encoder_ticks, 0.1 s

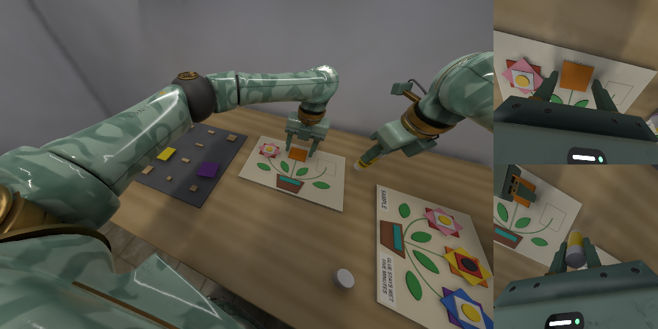R joints 102 24 -75 86 113 -109 45, 623 -77 110, 22 15 -96, 76 -65 7, 29. L joints 103 17 -89 66 122 -107 93, 636 102 30, 1 -1 -100, 15 -99 1, 64. Torso joints 184. Base. Head 32 49. Camera 206 41 413, 56 35 -75, 52 -85 0
3210,2316,1195,3023,3338,813,2562,29,3222,2240,1033,2804,3432,830,3101,64,184,0,0,2048,2407,2602

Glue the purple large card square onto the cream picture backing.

3210,2315,1195,3023,3338,813,2563,19,3247,2270,1031,2853,3463,810,3137,64,184,0,0,2048,2407,2602
